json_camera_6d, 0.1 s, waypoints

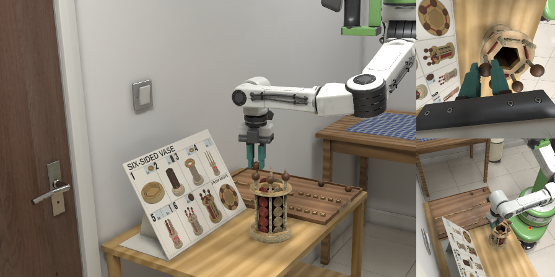R 145 76 1698, 3 96 28, 94 7 -33, 22. Base. Camera 774, -3 -96 -28
{"arm": {"position": [0.145, 0.076, 1.698], "rotation": [0.337, -0.278, 0.899, 0.941, 0.066, -0.332], "gripper": 0.022}, "base": [0.000, 0.000, 0.000]}

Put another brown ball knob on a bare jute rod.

{"arm": {"position": [0.145, 0.084, 1.701], "rotation": [0.337, -0.278, 0.899, 0.941, 0.066, -0.332], "gripper": 0.019}, "base": [0.000, 0.000, 0.000]}
